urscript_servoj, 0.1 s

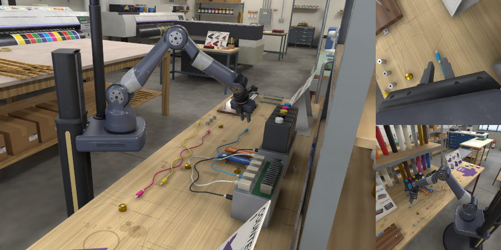R joints 8 49 70 33 49 -75, 665 6 80, 33 37 -87, 73 -68 -1, 24. Torso joints 523. Base. Camera 249 -1365 585, 9 93 -37, 100 -8 4
servoj([0.1435, 0.8519, 1.2164, 0.5774, 0.8519, -1.3018])
rq_move(199)
set_torso([0.523])
set_base([0.000, 0.000, 0.0000])

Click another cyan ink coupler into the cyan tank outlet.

servoj([0.1208, 0.9021, 1.1832, 0.5984, 0.8407, -1.3390])
set_base([0.000, 0.000, 0.0002])
